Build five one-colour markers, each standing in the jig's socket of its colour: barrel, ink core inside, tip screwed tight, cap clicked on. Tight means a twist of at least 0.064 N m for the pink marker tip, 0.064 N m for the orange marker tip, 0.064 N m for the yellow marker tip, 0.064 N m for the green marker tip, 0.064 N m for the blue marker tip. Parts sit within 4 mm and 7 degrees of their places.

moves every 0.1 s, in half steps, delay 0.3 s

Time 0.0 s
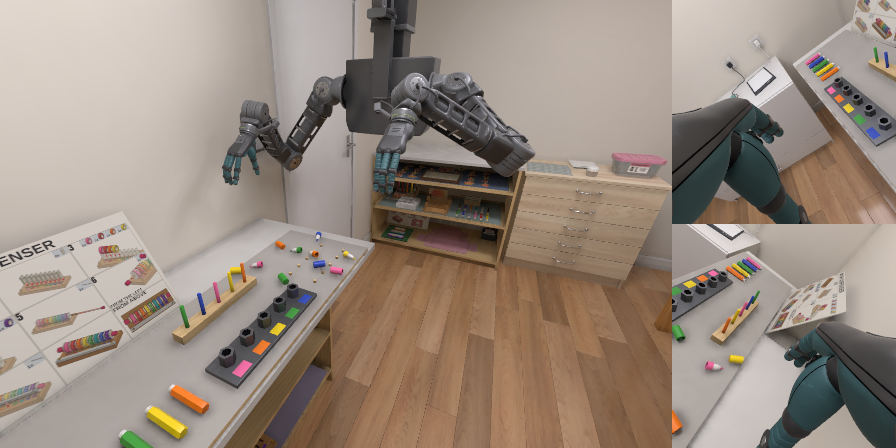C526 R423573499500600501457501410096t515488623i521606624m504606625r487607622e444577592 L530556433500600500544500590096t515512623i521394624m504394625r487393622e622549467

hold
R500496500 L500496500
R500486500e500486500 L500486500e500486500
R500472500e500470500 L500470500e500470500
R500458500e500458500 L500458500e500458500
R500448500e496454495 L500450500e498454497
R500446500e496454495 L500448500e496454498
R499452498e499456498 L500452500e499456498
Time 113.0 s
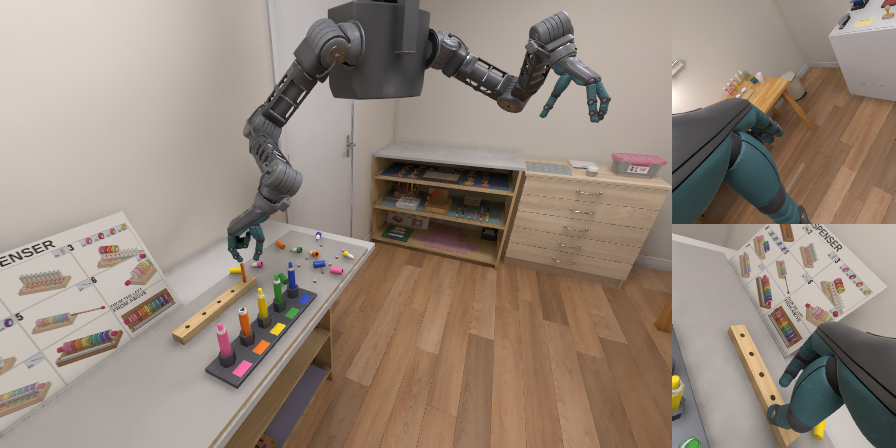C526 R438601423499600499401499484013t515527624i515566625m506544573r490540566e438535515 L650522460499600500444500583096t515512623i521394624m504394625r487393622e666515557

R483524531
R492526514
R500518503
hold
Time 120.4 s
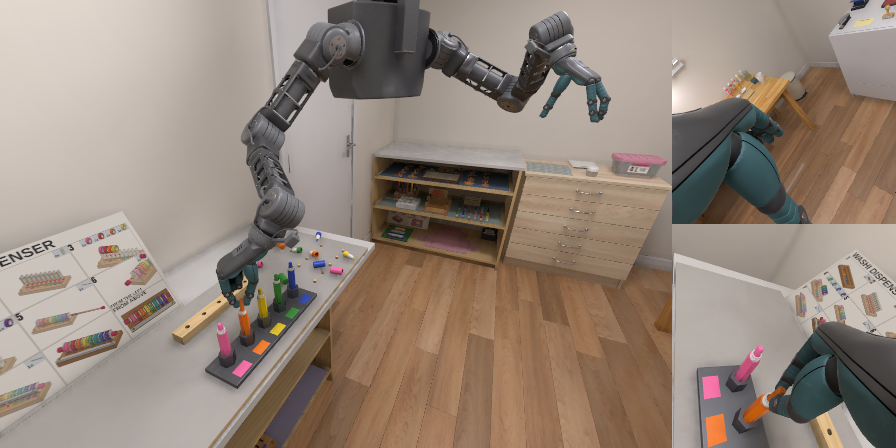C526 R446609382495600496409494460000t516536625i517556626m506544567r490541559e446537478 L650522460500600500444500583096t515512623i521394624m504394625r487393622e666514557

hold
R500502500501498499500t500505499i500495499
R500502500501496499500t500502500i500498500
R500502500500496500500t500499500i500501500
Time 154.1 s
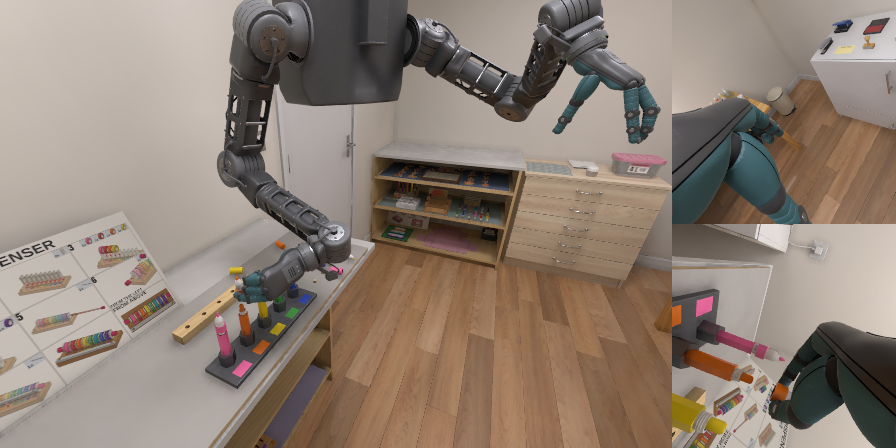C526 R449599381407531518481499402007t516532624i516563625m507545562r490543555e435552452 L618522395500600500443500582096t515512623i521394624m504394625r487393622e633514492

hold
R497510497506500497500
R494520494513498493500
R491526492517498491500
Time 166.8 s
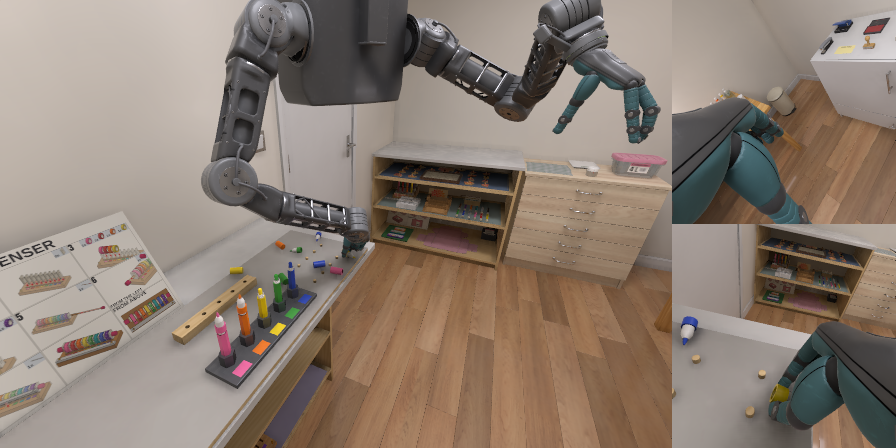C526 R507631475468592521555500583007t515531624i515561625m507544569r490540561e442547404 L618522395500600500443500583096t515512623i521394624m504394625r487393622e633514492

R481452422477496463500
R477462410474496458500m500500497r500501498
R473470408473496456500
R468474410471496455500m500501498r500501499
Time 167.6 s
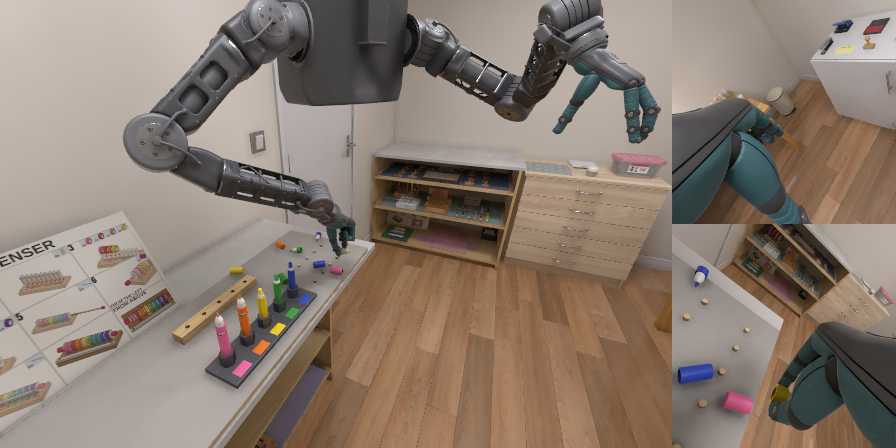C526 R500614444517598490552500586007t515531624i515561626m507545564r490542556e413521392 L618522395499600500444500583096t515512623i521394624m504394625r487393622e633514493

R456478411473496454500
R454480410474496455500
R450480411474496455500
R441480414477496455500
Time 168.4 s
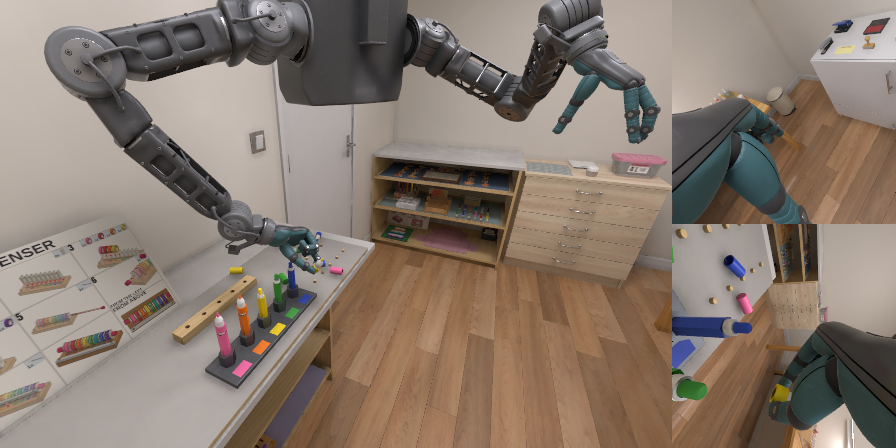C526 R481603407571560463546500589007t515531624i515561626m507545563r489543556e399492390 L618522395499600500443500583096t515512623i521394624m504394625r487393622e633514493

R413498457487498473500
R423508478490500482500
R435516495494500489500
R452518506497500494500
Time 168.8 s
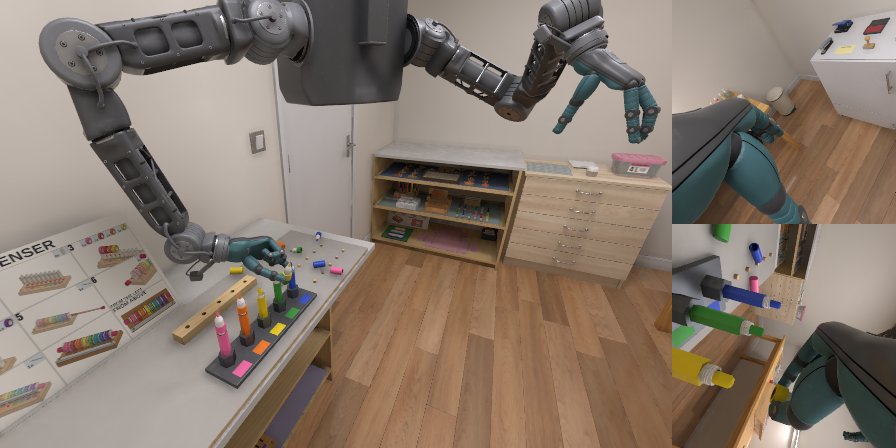C526 R464600394583537459544500590007t515531624i515561626m507545563r489543556e398491391 L618522395499600500443500583096t515512623i521394624m504394625r487393622e633514492

R468516507
R486510506
hold
hold
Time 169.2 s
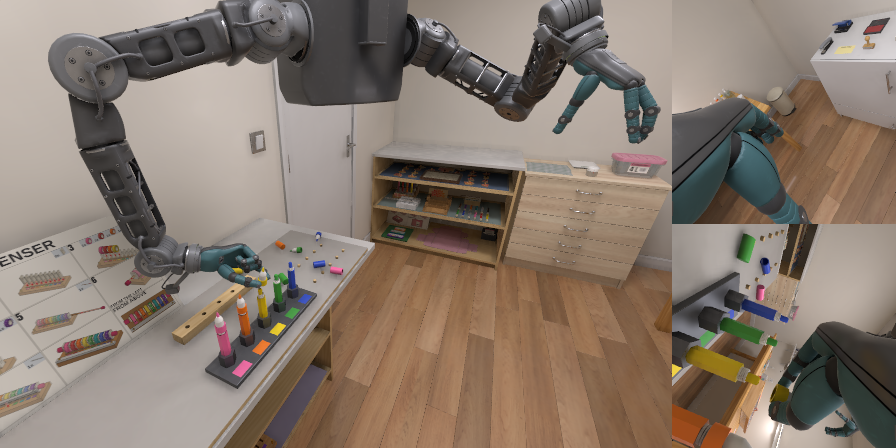C526 R454602394586531459544500590007t515531624i515561626m507545563r489543556e398496392 L618522395499600500443500582096t515512623i521394624m504394625r487393622e633514492

R500500500t502513497
R500502500499500499500
R497512503494500500500
R497522506492498500500
R499524504492498503500
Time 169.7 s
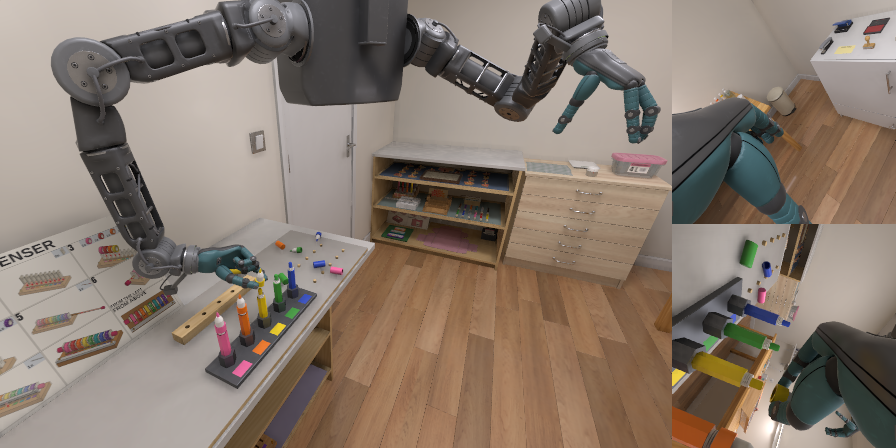C526 R453603395585531458544500590007t515531624i515561626m507545563r489543556e399496392 L618522395500600500443500583096t515512623i521394624m504394625r487393622e633514492

R501524501
R503520500
R501516501
R500510500
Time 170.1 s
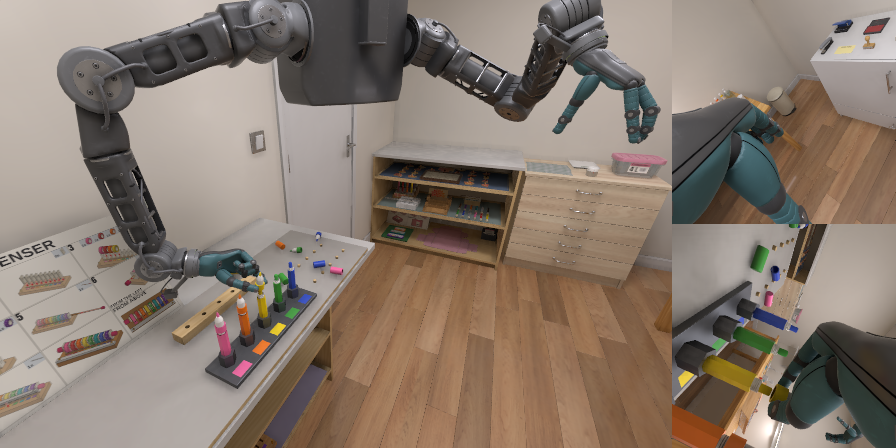C526 R453607395586530458543505590007t516531625i515561626m507545563r489543556e400500392 L618522395500600500443500582096t515512623i521394624m504394625r487393622e633514492

hold
R499502499
R496502499
R494502500500500497500
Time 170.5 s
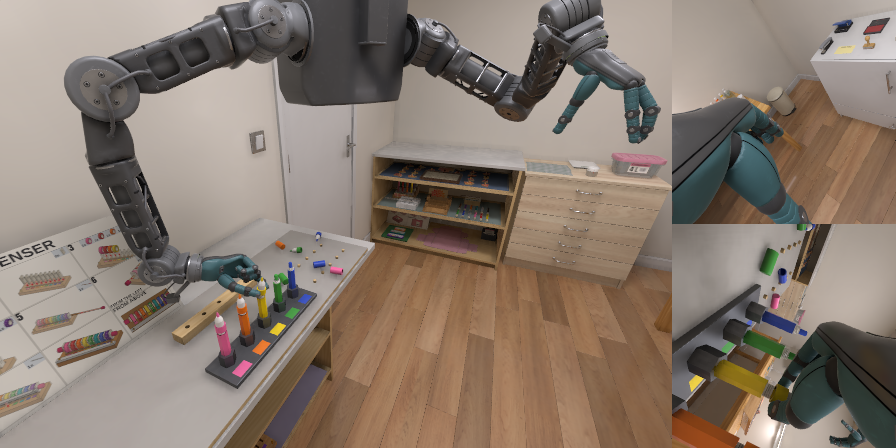C526 R453610395586530458543505590007t516531625i515561626m507545563r489543556e400502393 L618522395500600500443500583096t515512623i521394624m504394625r487393622e633514492

R494502500501500493500
R497504500501500487500
R497506500501500482500e517536503
R499506501501500482500
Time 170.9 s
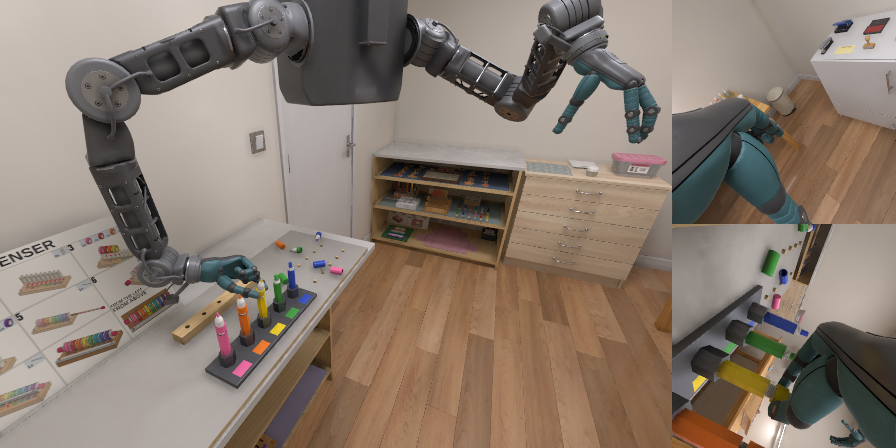C526 R452610395586529458543505590007t516531625i515561626m507545563r489543556e401504393 L618522395500600500443500583096t515512623i521394624m504394625r487393622e633514492

R500506500501502482500
hold
R500502500500500494500
hold
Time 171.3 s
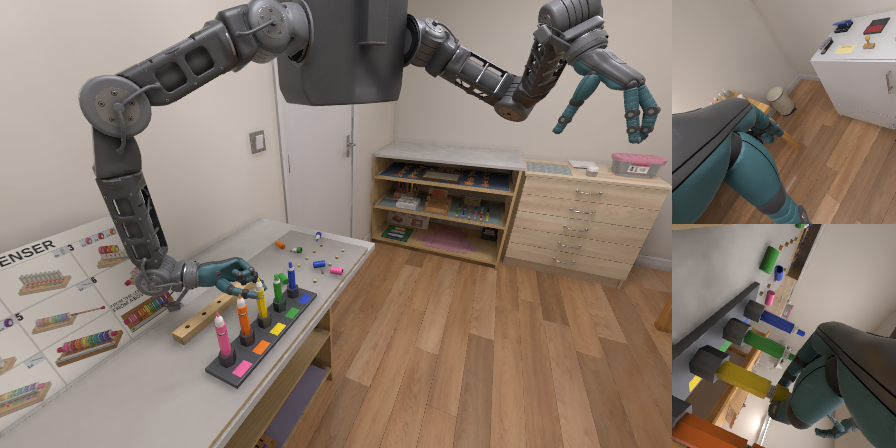C526 R452611395589519458543498590007t516531625i515562626m507545563r489543556e404511394 L618522395500600500443500582096t515512623i521394624m504394625r487393622e633514492

hold
R501500501500502500500t501510497i502489497
R501500501500504500500t500503499i500496499
R501500501500506500500t500499500i500501500
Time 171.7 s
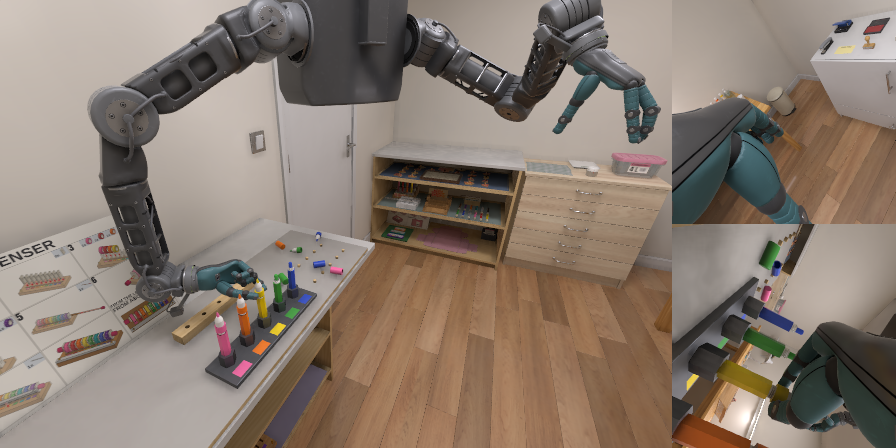C526 R452611395589515458543496590007t515531625i515562626m507545563r489543556e405513394 L618522395500600500443500582096t515512623i521394624m504394625r487393622e633514492

R499498501501506501500t500497500i499503500
R492488506501506501500t500495500i499505500
R483478514501506504500t500491500i500510500m500499505r500498504
R478468531506516511500t500494500i500507500m500499504r501499505
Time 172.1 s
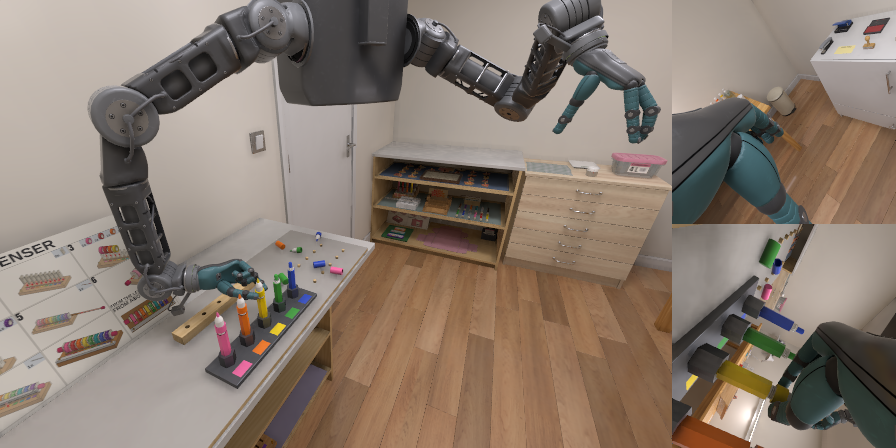C526 R452611395588515455546496589010t515529625i515563626m507545563r489543556e404512394 L618522395500600500443500583096t515512623i521394624m504394625r487393622e633514492

R478466548513528518500t500497500m499499509r501499505
R486472562520544525500m499500506r500499506
R495484568527554530500t500501500i500499500m499500506r500499505
R505494569533558529500m500500502r500499504
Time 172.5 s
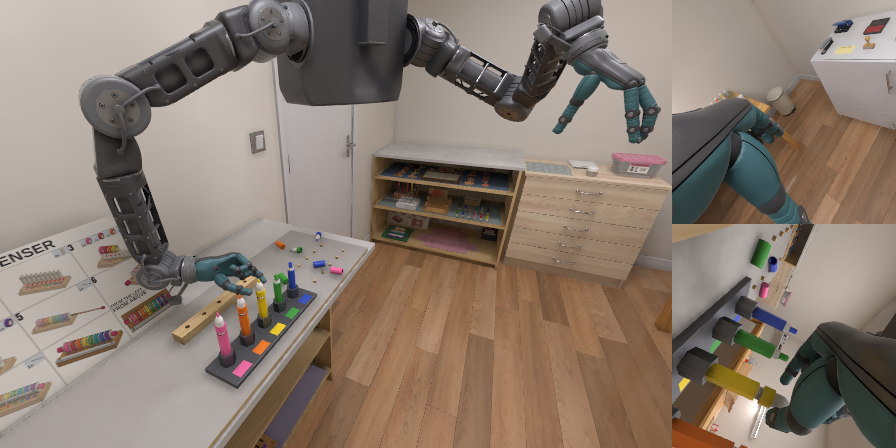C526 R449606399583522448554497584021t515522625i515572626m507544567r490541560e399503395 L618522395499600500443500583096t515512623i521394624m504394625r487393622e633514492

R509498568536558527500m500500502
R512502565538560524500
R513504564543560520500
R513504561545560514500
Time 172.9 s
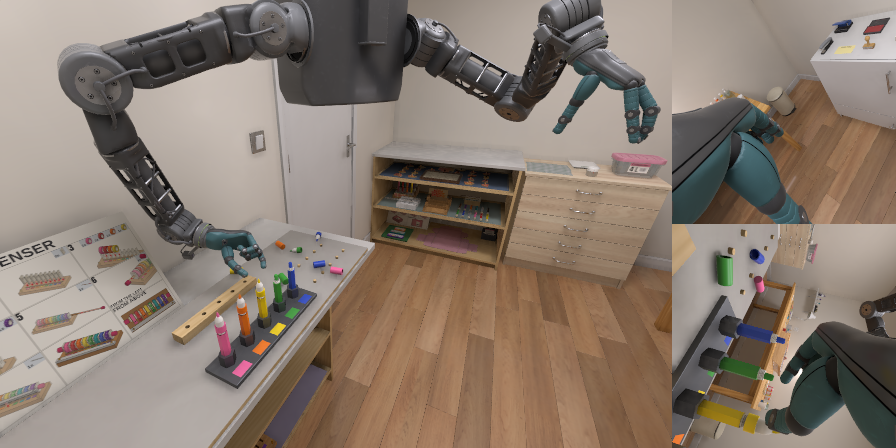C526 R447604412552548429582496558020t515522625i515572626m506543573r490540565e395497397 L618522395499600500443500583096t515512623i521394624m504394625r487393622e633514492

R510504558545560511500e504524507
R509506557545560505500
R510506555545560500500
R506506557545562494500
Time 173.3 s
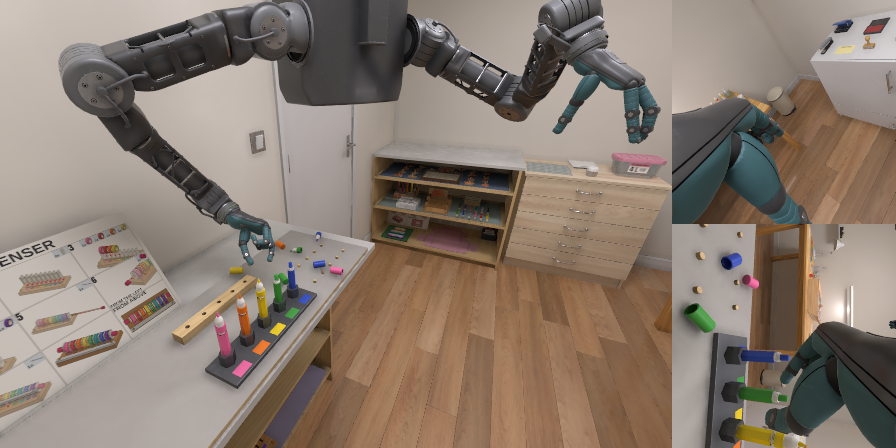C526 R448606425514574434598497517020t515523625i515571626m506543574r490540566e395500399 L618522395499600500443500582096t515512623i521394624m504394625r487393622e633514492

R505506555544562490500
R502508555544560484500
R502508555542560480500
R499510555538560476500
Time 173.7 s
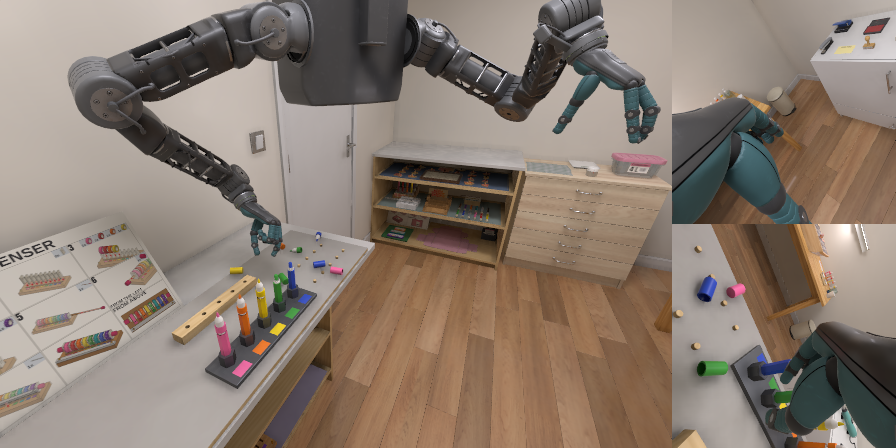C526 R448608438491591460596498473020t515523625i515571626m506543574r490540566e395505402 L618522395500600500443500582096t515512623i521394624m504394625r487393622e633514492

R498510557535560473500
R495510559532560467500
R495512562529560464500
R495514568524560462500
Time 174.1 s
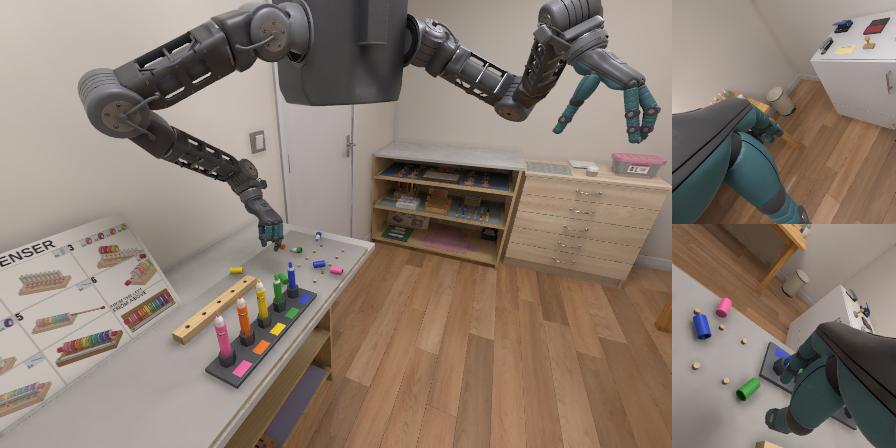C526 R449610451495600492575498434020t515523625i515571626m506543574r490540566e395510406 L618522395500600500443500583096t515512623i521394624m504394625r487393622e633514492

R496514569521560462500e512554556
R495514574515558459500
R495516576511556460500
R495518579507552462500
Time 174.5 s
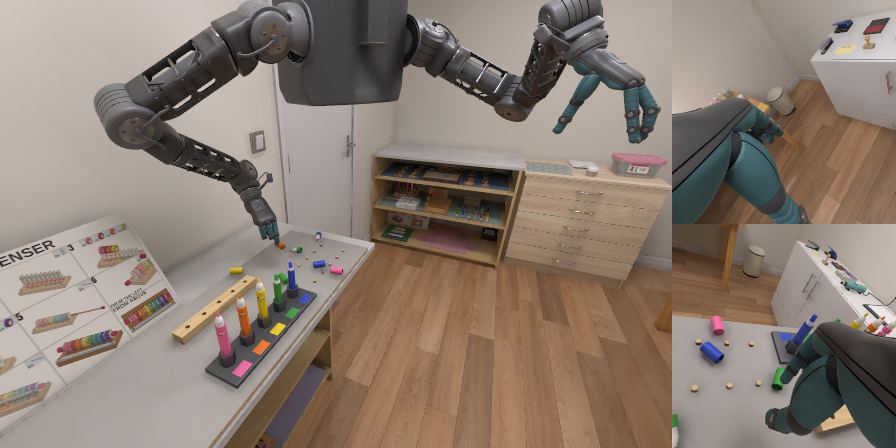C526 R448612464521597508541498409020t515523625i515571626m506543574r490540566e396519416 L618522395499600500443500583096t515512623i521394624m504394625r487393622e633514492

R498522574504548465500
R498526562501540470500
R497528548500532477500
R497528531499520487500
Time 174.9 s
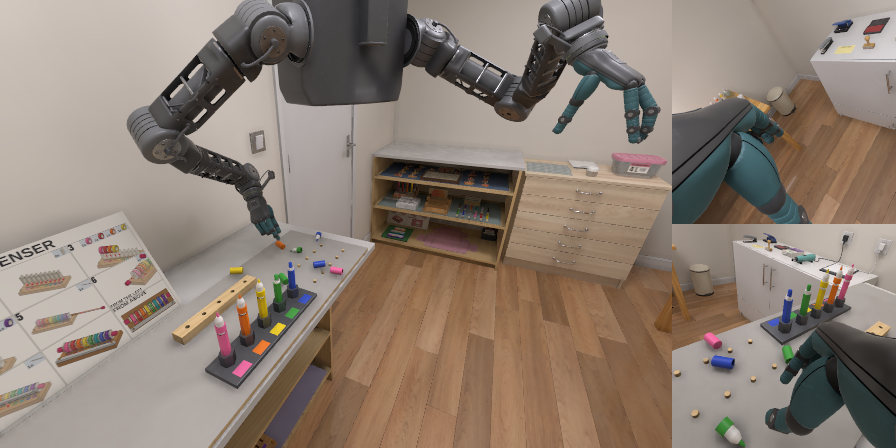C526 R449615480549587501503499400020t515523625i515571626m506543574r490540566e401530435 L618522395499600500443500583096t515512623i521394624m504394625r487393622e633514492

R500526517499512493500
R500518506
hold
hold
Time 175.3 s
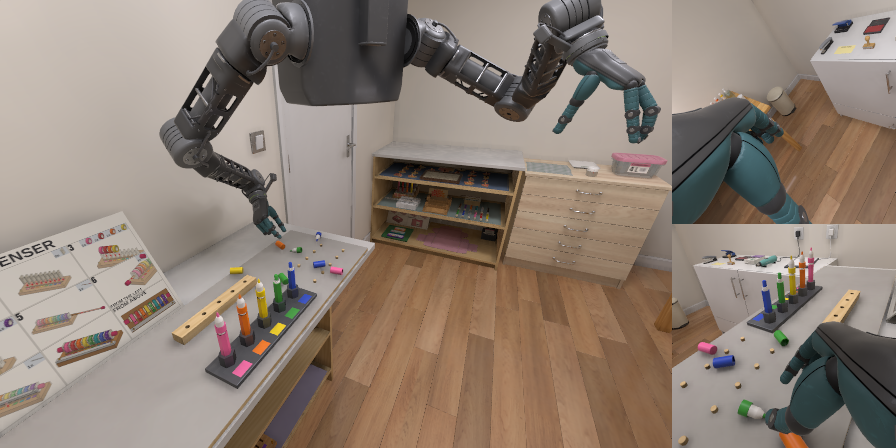C526 R449620488560579489483500401020t515523625i515571626m506543574r490540566e406535449 L618522395499600500443500582096t515512623i521394624m504394625r487393622e633514492

hold
R514508497
R531516491500498500500e516514493
R551526483e524520490
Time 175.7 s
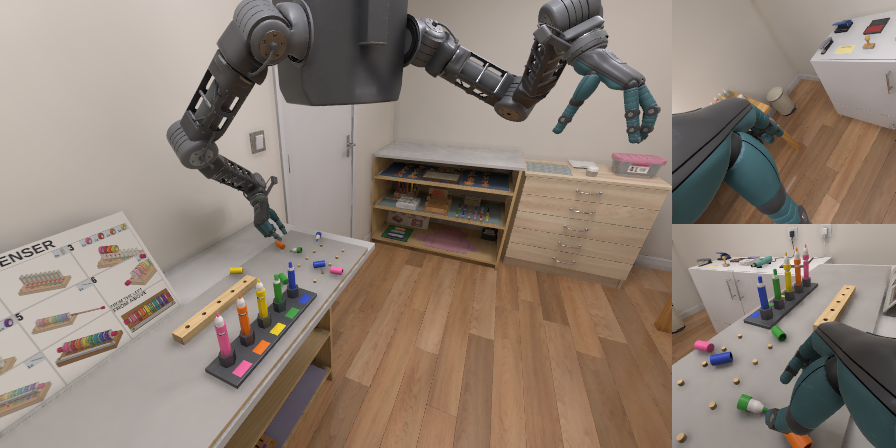C526 R449622489561578488482500402020t515523625i515571626m506543574r490540566e407536449 L618522395500600500443500583096t515512623i521394624m504394625r487393622e633514492

R559534480501496501500e525522491
R555542481e527522498
R545544486e530522504
R525538491500498500500
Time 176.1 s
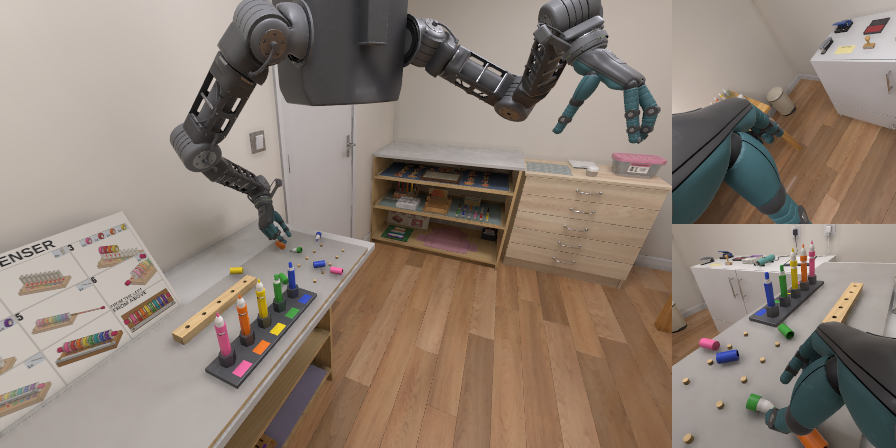C526 R456626487561578489483500402020t515523625i515571626m506543574r490540566e411539448 L618522395500600500443500582096t515512623i521394624m504394625r487393622e633514493

R508530497
R499518499
R500506500
hold
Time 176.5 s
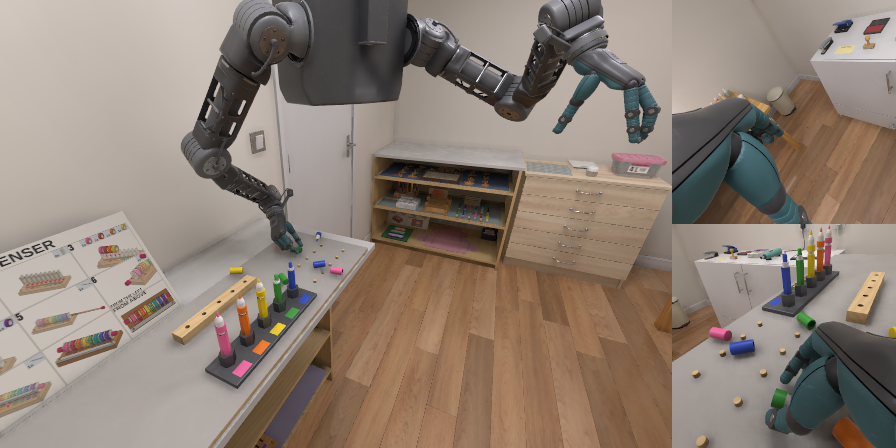C526 R464634484561579490485500401020t515523625i515571626m506543574r490540566e416543450 L618522395500600500443500582096t515512623i521394624m504394625r487393622e633514493

Ri499500499
Rt499505500i499493500
R500500500i499494500
R499496501t499505500
R499496504t499505500i500491499
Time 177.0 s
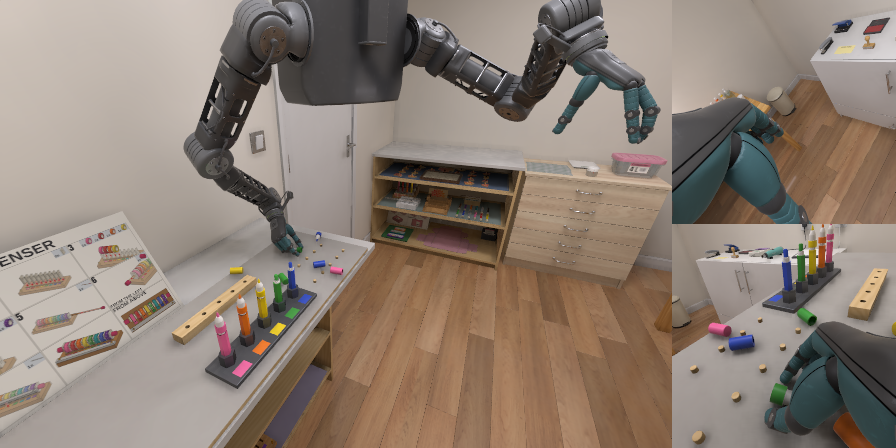C526 R463635484561579491485500401019t516523625i516572626m506543574r490540566e416543450 L618522395499600500443500582096t515512623i521394624m504394625r487393622e633514493

R500496503t500505500i501492500
Rt500505500i501493500
Rt500502499i500497499
Rt501507498i501493497m500500499r500500499
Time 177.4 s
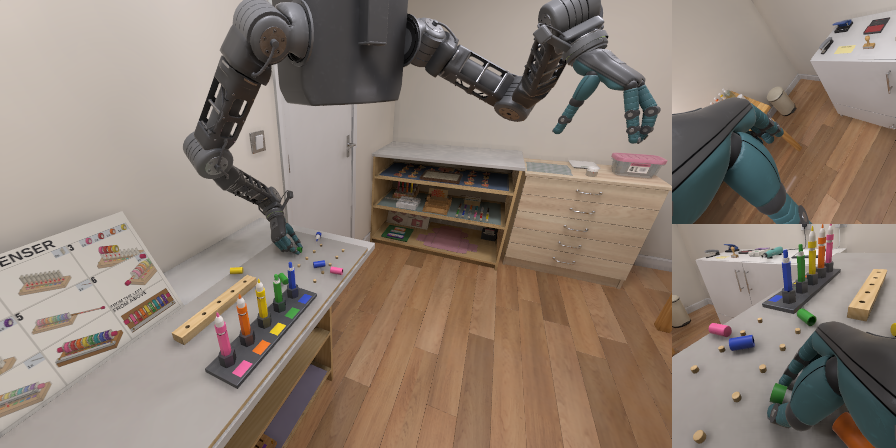C526 R463634485561579491485500401009t515529625i515563626m506543574r490540566e415542450 L618522395500600500443500582096t515512623i521394624m504394625r487393622e633514493

Rt501512496i502488495m500500497r500500497
Rt501514496i502488496
R500496500i502488496m500500497r500500497
R500482500m500500497r500500497
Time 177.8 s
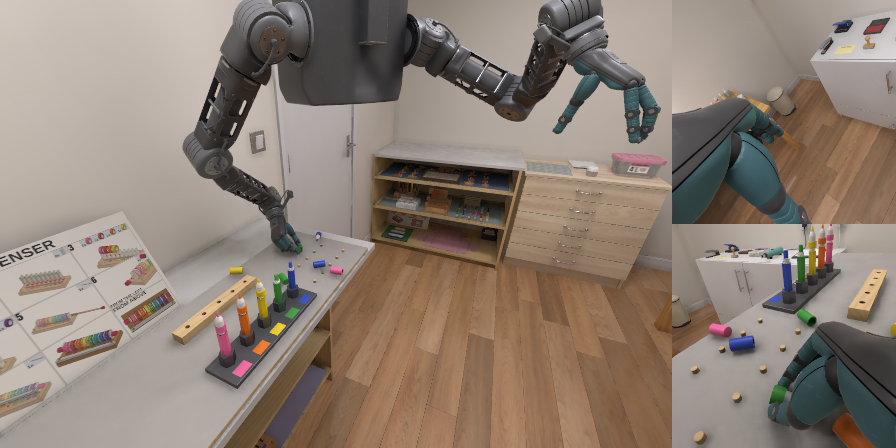C526 R463634484561579491485500401007t515530624i516561625m506543573r490540565e415542449 L618522395500600500443500582096t515512623i521394624m504394625r487393622e633514493

R500466497500498503500m500500497
R506448483501492510500m500500497r500500497
R515438465502486518500e461474434
R525440440502478530500m500500497r500501497e463470415
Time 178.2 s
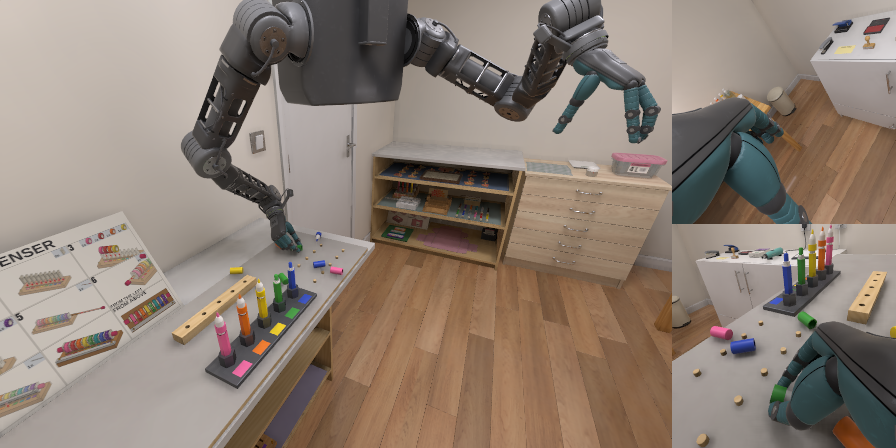C526 R463631484560579491485500401007t515530624i516561625m506544569r490540561e413541448 L618522395500600500443500583096t515512623i521394624m504394625r487393622e633514493

R532450425500470540500e468466410
R536460415497464545500t502513496m500500497r500501498e478468414
R539468415496462547500
R536472418493462547500
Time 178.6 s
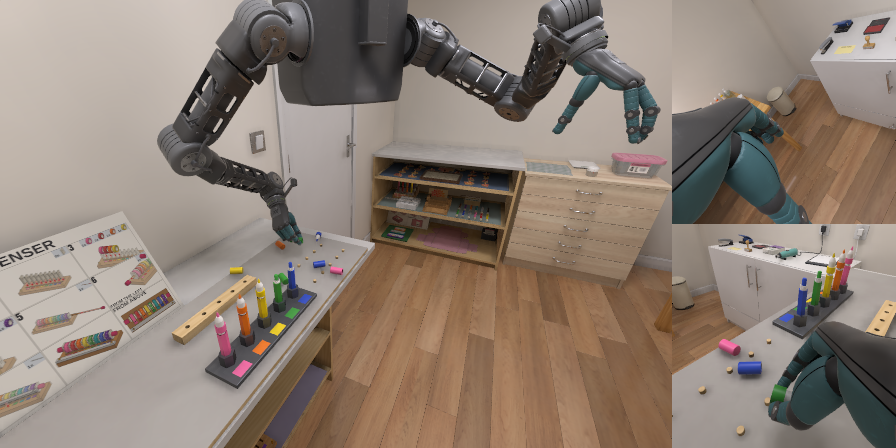C526 R467619474544590500500500400007t515530624i516561625m506544566r490541557e406535432 L618522395500600500443500582096t515512623i521394624m504394625r487393622e633514493

R531472418489462548500m500501498r500502499
R528474421485462547500
R526476422482462547500
R522476423479462547500
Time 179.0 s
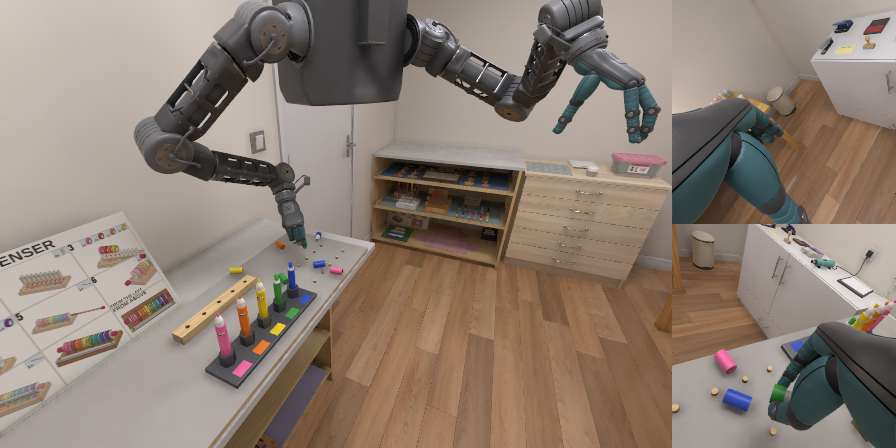C526 R473614457511599503526500403007t516531624i516561625m506544564r490542556e404530419 L618522395500600500443500582096t515512623i521394624m504394625r487393622e633514492

R521476422475462545500e527510467
R518476425471460544500
R514478426469460543500
R507478428468462541500
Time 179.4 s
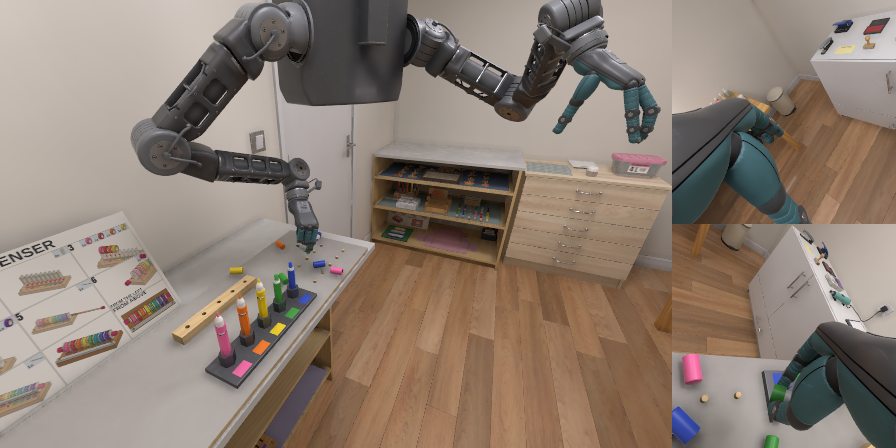C526 R476609440479597487551499414007t516531624i516561625m506545563r490543556e408531412 L618522395500600500443500582096t515512623i521394624m504394625r487393622e633514492

R502476426465462538500
R491476427462462533500
R480478429462464530500
R463482438463468526500
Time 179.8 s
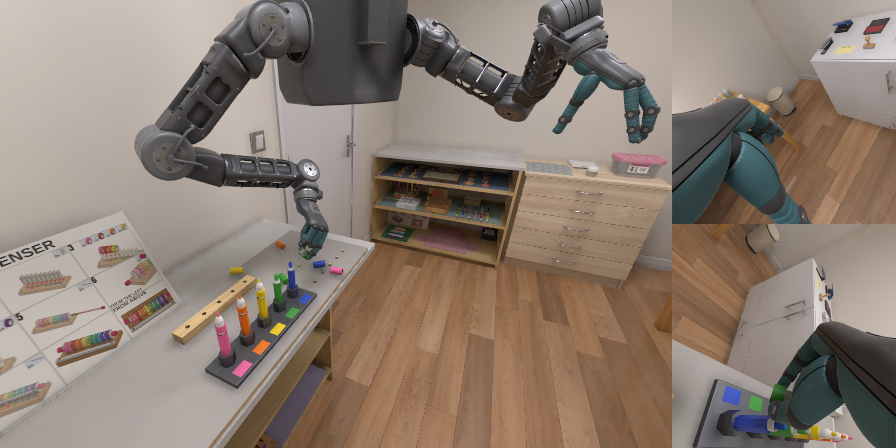C526 R478603424461582458573500431007t516531624i516561625m506545563r490543556e412532406 L618522395500600500443500583096t515512623i521394624m504394625r487393622e633514492

R452490452468472521500
R442504474475480514500e480470486
R442516493484486507500e486480494
R453520505493494504500
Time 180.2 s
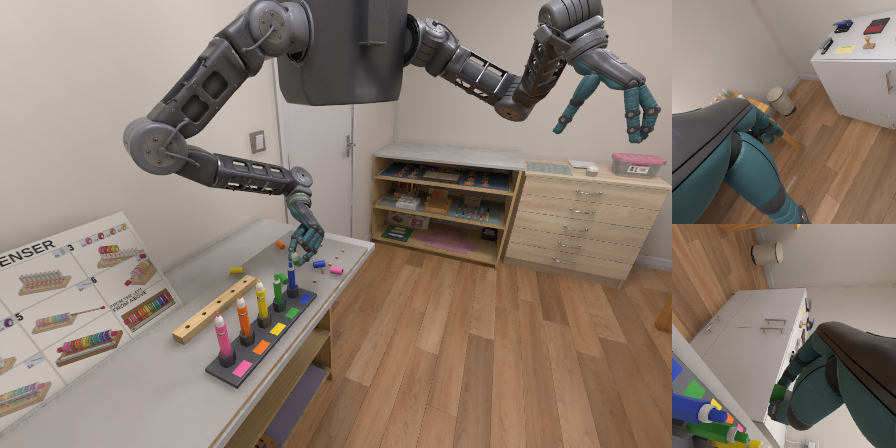C526 R471599410460560430587500450007t516531624i516561625m506545563r490543556e409525402 L618522395500600500443500582096t515512623i521394624m504394625r487393622e633514493

R466518509497498503500
R484510507
hold
R500500500
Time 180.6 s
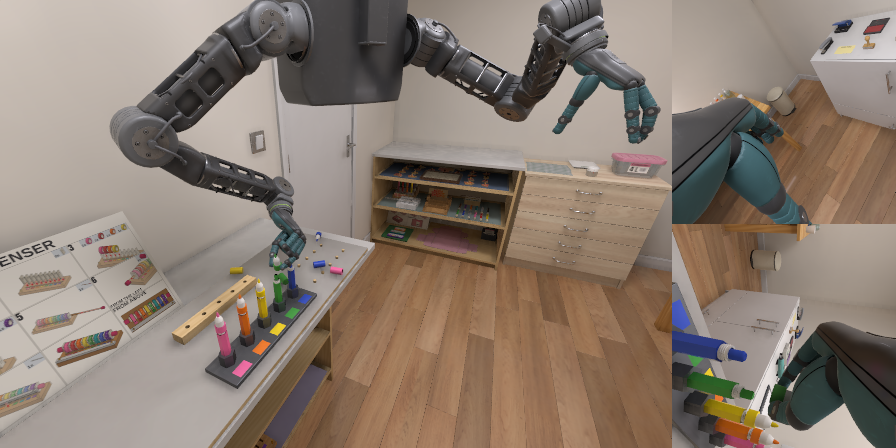C526 R461602409463553424590500456007t516531624i516561625m506545563r490543556e407523401 L618522395499600500443500582096t515512623i521394624m504394625r487393622e633514492

hold
R500502500501500501500
R501512499503500506500
R503522494504498510500
R503526494506498508500
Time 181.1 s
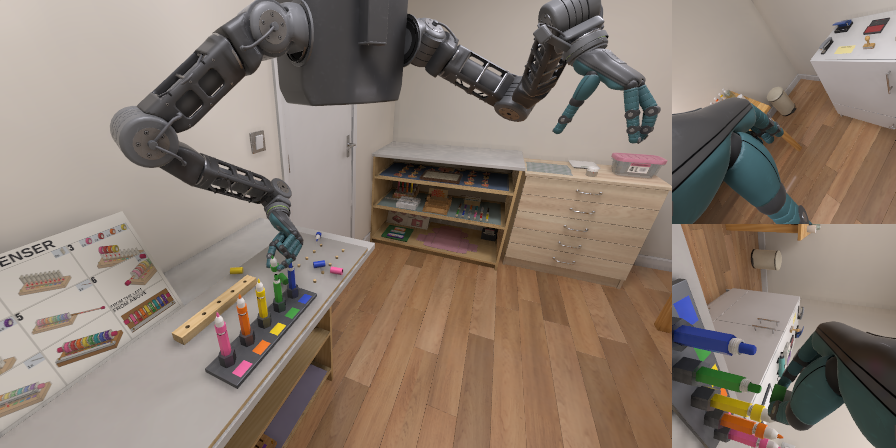C526 R461602410463553424590500456007t516531624i516561625m506545563r490543556e407523402 L618522395500600500443500582096t515512623i521394624m504394625r487393622e633514492

R501524496
R500520497
R500516500
R500510500501500501500
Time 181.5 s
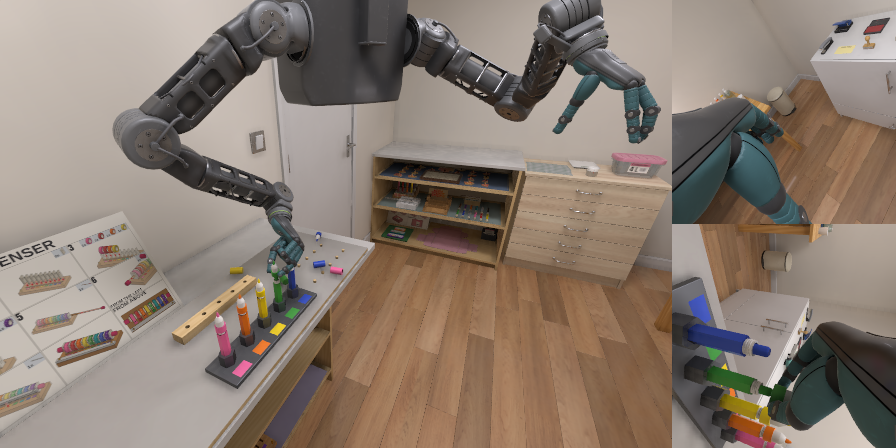C526 R461607409461553425590506457007t516531624i516561625m506545563r490543556e408524402 L618522395500600500443500582096t515512623i521394624m504394625r487393622e633514492

R500506500
R500502500
R499502504
R499502507496500499500
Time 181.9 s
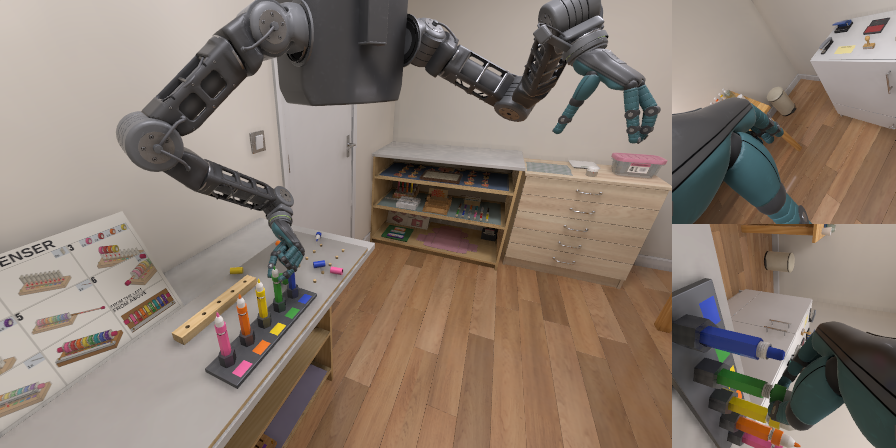C526 R461609409460553425590507457007t516531624i516561625m506545563r490543556e409525402 L618522395500600500443500583096t515512623i521394624m504394625r487393622e633514492

R500502506491500497500
R500504506487500499500
R500504506483500500500
R500506503480500500500
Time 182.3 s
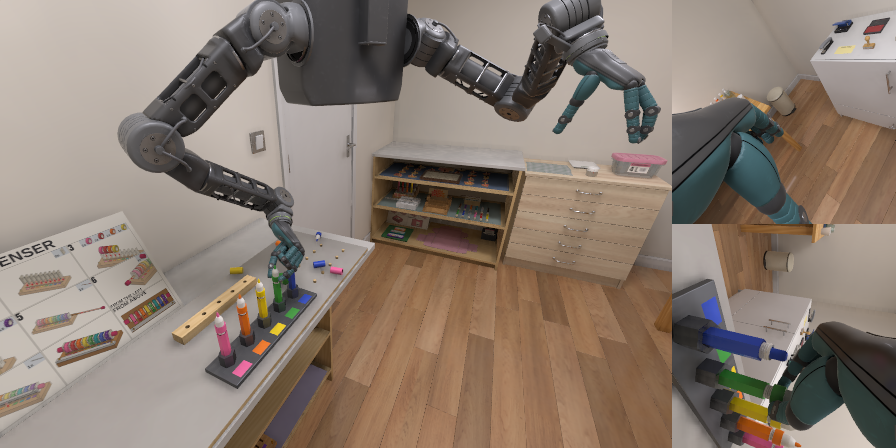C526 R461610409461551424590505457007t516531624i516561625m506545563r490543556e409527403 L618522395500600500443500583096t515512623i521394624m504394625r487393622e633514492

R500504500482500499500
R500502500487500499500
hold
hold
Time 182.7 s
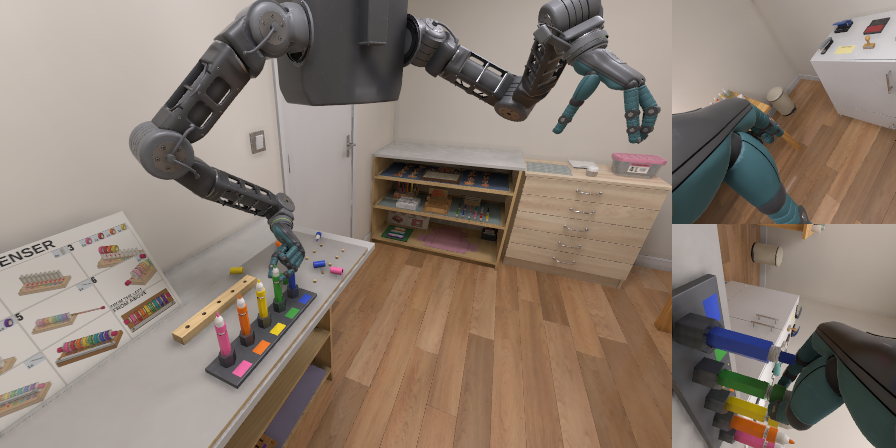C526 R461610410461542418590499457007t516531624i516561625m506545563r490543556e412531406 L618522395500600500443500582096t515512623i521394624m504394625r487393622e633514492

hold
Rt501509497i501490497e492496506
R500500500500496500500t500503499i500497499
R497500500500494500500t500499500i500501500e486492509
R500498500500494500500t500497500i500503500e487492507
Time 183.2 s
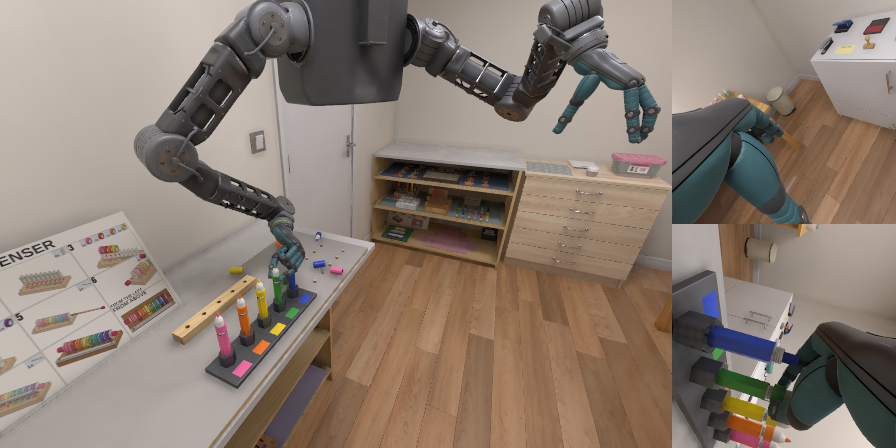C526 R461610410461540417590498457007t516531624i516561625m506545563r490543556e412532408 L618522395500600500443500582096t515512623i521394624m504394625r487393622e633514493

R503490508t500495500i500505500e487494507
R509478520504498499500t500492500i500509500m500499505r500498504e486492511
R512464540510498496500t500495500i500507500m500499506r500499505e479488516
R513456558518496493500m500501507r500499505e477484514
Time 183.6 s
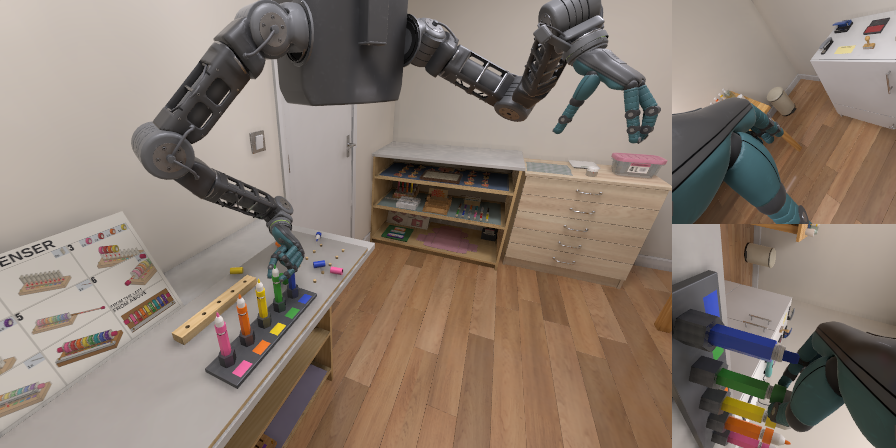C526 R461610410464540416592498460011t516528624i516564625m506545563r490543556e409531409 L618522395499600500443500583096t515512623i521394624m504394625r487393622e633514492

R516458575528494489500m500500506r500499506
R515468588541492484500m500500505
R512478593549492481500m500499504r500499504
R512484593552490481500
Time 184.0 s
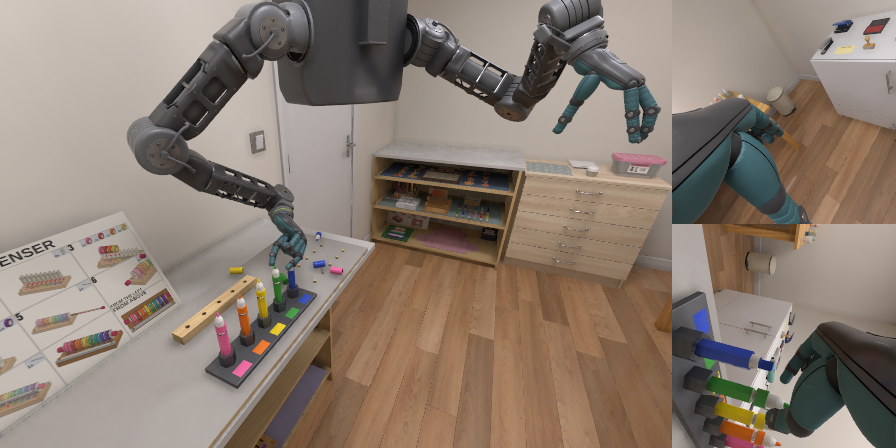C526 R464603419467549419592498461021t515522624i516571625m506544569r490542561e405528412 L618522395499600500443500583096t515512623i521394624m504394625r487393622e633514492

R510490592552490481500
R510492592552490481500
R510494592554490483500
R512496590554490486500
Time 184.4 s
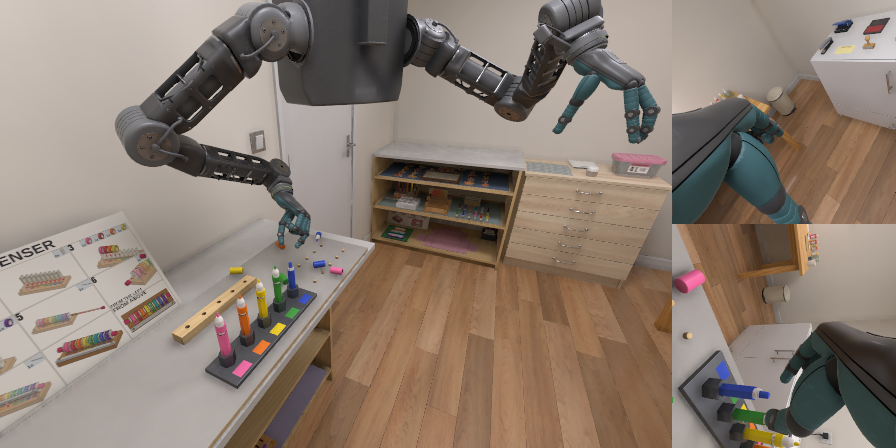C526 R467599439480577440594499467020t515522624i516572625m506543574r490540566e401522411 L618522395499600500443500582096t515512623i521394624m504394625r487393622e633514492

R512500590554490486500e499488487
R512502590554492486500e501494487
R512510590552492487500e506502491
R512520593551492488500
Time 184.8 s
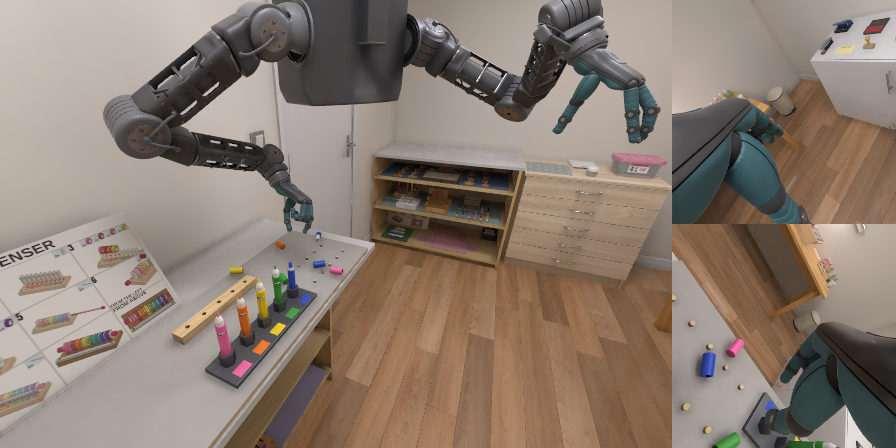C526 R470599459492596472596500473020t515522624i516572625m506543574r490540566e399519410 L618522395499600500443500583096t515512623i521394624m504394625r487393622e633514492

R515532593548492488500
R513544592547492490500
R513552583541492493500
R512558573534494494500
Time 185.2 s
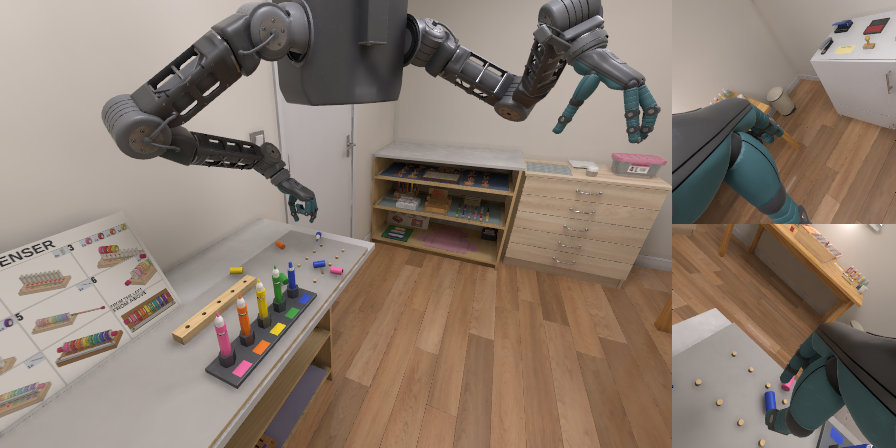C526 R472602480502600507598500478020t515522624i516572625m506543574r490540566e401522410 L618522395500600500443500583096t515512623i521394624m504394625r487393622e633514493

R510558558524496496500
R507554544517498497500
R506544525510498499500
R504534513507500499500
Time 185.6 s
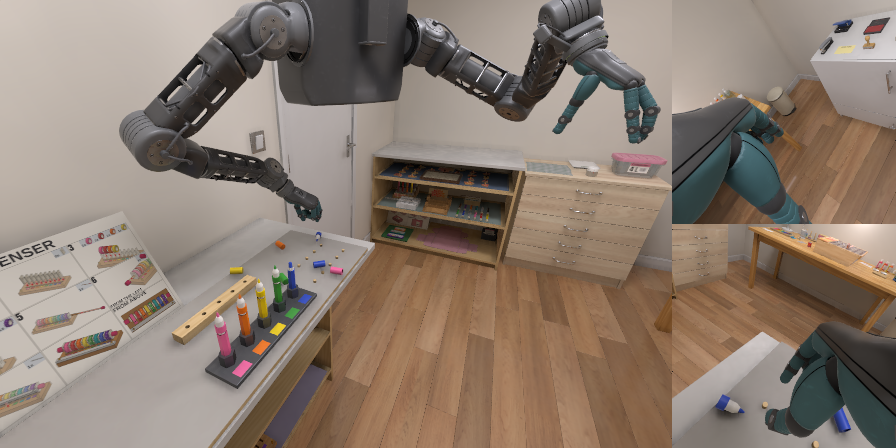C526 R475612497506594534598500482020t515522624i516572625m506543574r490540566e407530414 L618522395500600500443500582096t515512623i521394624m504394625r487393622e633514493

R501518504503500500500
hold
R500500500
hold
